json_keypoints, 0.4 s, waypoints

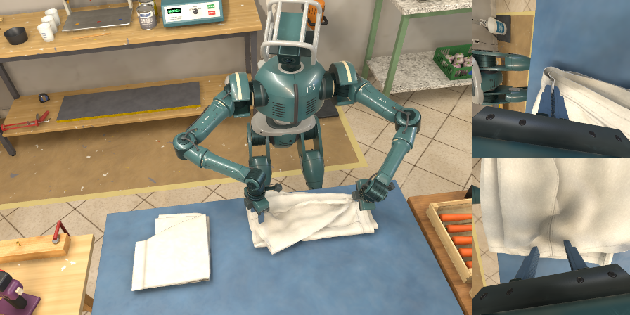R 455 -202 30, 1 0 -100, 93 38 1, 49. L 439 195 41, -53 -1 -85, 85 -3 -53, 3. Base. Camera 1363 -295 1289, -70 2 -72, 10 99 -6
{"right": {"points": [454.0, -201.7, 150.1, 423.1, -214.8, 29.9, 486.8, -188.9, 30.4]}, "left": {"points": [503.0, 195.4, 143.1, 449.1, 194.4, 35.3, 429.3, 195.2, 47.7]}, "base": [0.0, 0.0, 0.000]}

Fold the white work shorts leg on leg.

{"right": {"points": [454.2, -201.9, 145.7, 423.2, -214.9, 25.5, 486.9, -189.0, 25.9]}, "left": {"points": [502.6, 195.3, 143.3, 449.6, 194.4, 35.0, 428.8, 195.1, 47.9]}, "base": [0.1, 0.0, 0.000]}
